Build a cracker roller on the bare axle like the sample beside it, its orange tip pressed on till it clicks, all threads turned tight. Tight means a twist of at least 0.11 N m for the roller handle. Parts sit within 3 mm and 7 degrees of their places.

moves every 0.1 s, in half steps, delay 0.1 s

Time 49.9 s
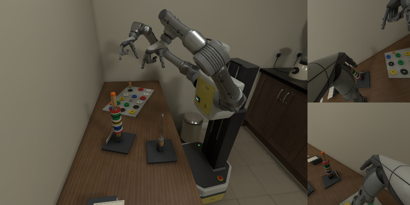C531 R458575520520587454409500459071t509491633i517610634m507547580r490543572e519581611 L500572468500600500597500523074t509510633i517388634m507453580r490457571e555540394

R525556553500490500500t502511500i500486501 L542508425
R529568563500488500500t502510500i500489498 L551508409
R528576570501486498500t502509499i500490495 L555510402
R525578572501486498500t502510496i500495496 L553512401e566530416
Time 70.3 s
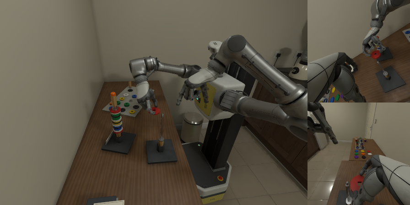C531 R503606406549587491479502402031t514518624i516581624m507549568r489546560e493586521 L541582390500600500597500523074t509510633i517388634m507453580r490457571e622572345

Rt500515497
Rt500515497
Rt500515497
R502498505t500515496
R501498507t500515496
R501498507t500515497
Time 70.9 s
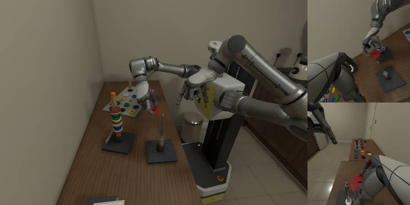C531 R503606407549587491478502402031t514518624i516581624m507549568r489546560e493586521 L541582390500600500597500523074t509510633i517388634m507453580r490457571e622572345

Rt500515497
Rt500515497
Rt500516497
Rt500516497
Rt500516497
Rt500516497
Rt500516497
Rt500516497
Rt500516496
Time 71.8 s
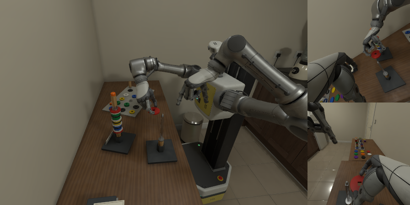C531 R503606407549587491478502402031t514518624i516581624m507549568r489546560e493586522 L541582390500600500597500523074t509510633i517388634m507453580r490457571e622572345

Rt500516496
Rt499515496
Rt499515497
Rt499515497
Rt499515497
Rt499516497
Rt499516497
Rt499516497
Rt499516496
Rt499516496
Rt499516496
Rt499515497
Rt499515497i503485495
Rt499515497
Rt499516497
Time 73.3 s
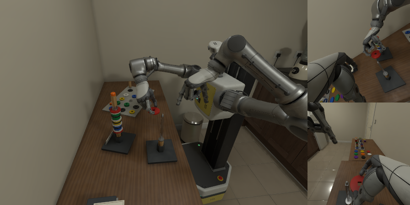C531 R503606407549587491478502402031t514518624i517581624m507549568r489546560e493586522 L541582390500600500597500523074t509510633i517388634m507453580r490457571e622572345

Rt499516497
Rt499516497
Rt499516497
Rt499516497
Rt499516497
Rt499516497
Rt499516496
Rt499516496
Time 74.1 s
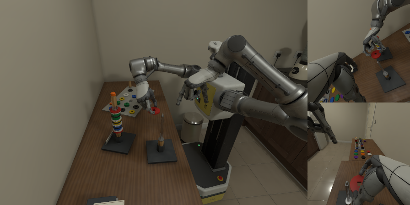C531 R503606407549587491478502402031t514518624i518581624m507549568r489546560e493586522 L541582390500600500597500523074t509510633i517388634m507453580r490457571e622572345

Rt499516497
Rt500516497
R508498502t500516497
R525498499t500516497
R540498495t500516497
R548498493500502500500t500516497
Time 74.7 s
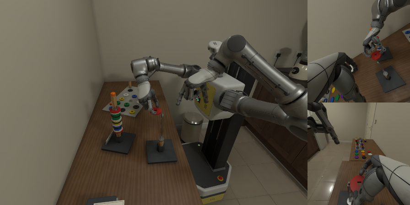C531 R508606406549587491478502402031t514518624i518581624m507549568r489546560e493585521 L541582390500600500597500523074t509510633i517388634m507453580r490457571e622572345

R546498493t500516497
R530500497t500516497
R513502500t500516497
R506504501t500516496
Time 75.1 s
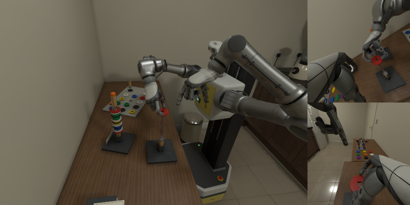C531 R513606405549587491477502403031t514518624i518581624m507549568r489546560e494584521 L541582390500600500597500523074t509510633i517388634m507453580r490457571e622572345

R504508502t500516496
R503514504t500516497i501486496
R501518503t500516497
R501518503t500516497e498506499
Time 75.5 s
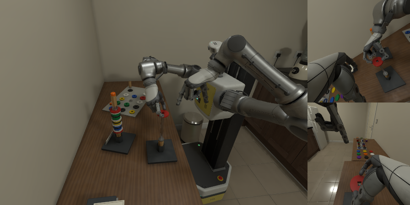C531 R513610405549587491478502403031t514518624i517581624m507549568r489546560e493586521 L541582390500600500597500523074t509510633i517388634m507453580r490457571e622572345

R503520504t501516496
R503526504t501516496
R501540503t501516497
R501560503t501515497
